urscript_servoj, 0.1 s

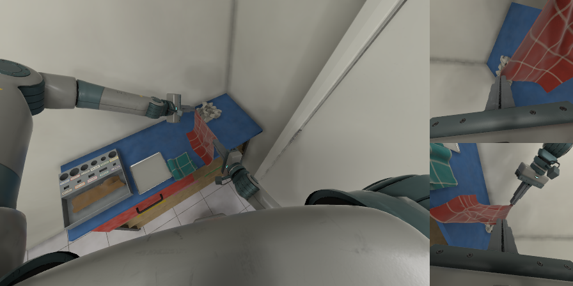R joints -18 17 -29 128 -30 -34 142, 493 -99 997, 94 24 -24, 30 -22 93, 2. L joints 90 20 -130 91 5 -16 -150, 727 -17 1003, 50 -58 -64, -67 22 -71, 2. Torso joints 897. Base. Head -12 58. Camera 122 -15 1608, 51 -11 -85, -21 -98 0
servoj([-0.3142, 0.2884, -0.5098, 2.2385, -0.5316, -0.5989, 2.4812]) # right
rq_move(251) # right
servoj([1.5661, 0.3563, -2.2718, 1.5850, 0.0795, -0.2860, -2.6264]) # left
rq_move(252) # left
set_torso([0.897])
set_base([0.000, 0.000, 0.0000])
set_head([-0.2101, 1.0137])

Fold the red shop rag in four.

servoj([-0.3144, 0.2734, -0.5478, 2.2835, -0.5228, -0.6196, 2.4732]) # right
rq_move(255) # right
servoj([1.6171, 0.4173, -2.2906, 1.6599, 0.0716, -0.2635, -2.6391]) # left
rq_move(255) # left
set_base([0.000, 0.000, -0.0001])
